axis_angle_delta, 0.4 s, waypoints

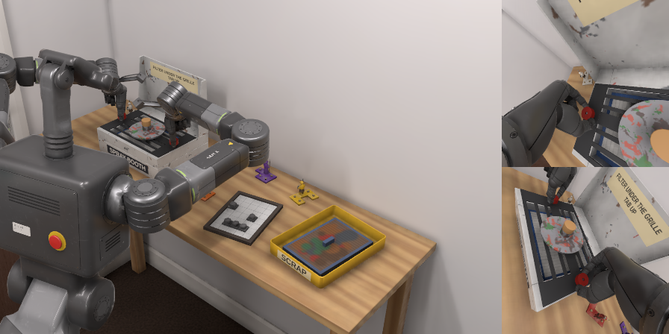R 560 11 107, 0 0 -100, 89 46 0, 12, tips 16 26 124, 16 63 125, 7 44 65, -9 40 58, -21 40 53. L 633 250 107, 0 0 -100, -89 -46 0, 13, tips 15 -25 124, 15 -62 125, 6 -44 69, -9 -40 61, -21 -40 55. Base. Camera -887 -891 1087, 77 34 -54, 41 -91 1

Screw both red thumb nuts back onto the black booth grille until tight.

right position: -0.1 0.0 0.0; rotation: 0.00 0.01 -1.00 23.7; gripper: 0.0; thumb: 0.1 1.8 -0.5; index: 0.3 -1.7 -0.6; middle: 0.0 0.1 -0.3; ring: 0.0 0.0 -0.1; little: 0.0 0.0 0.0
left position: 0.0 0.0 0.0; rotation: 0.00 0.01 -1.00 23.8; gripper: 0.0; thumb: 0.1 -1.1 -0.2; index: 0.2 1.2 -0.4; middle: 0.0 0.0 -0.5; ring: -0.1 -0.1 -0.4; little: 0.0 -0.1 -0.3
base: 0.0 0.0 0.0
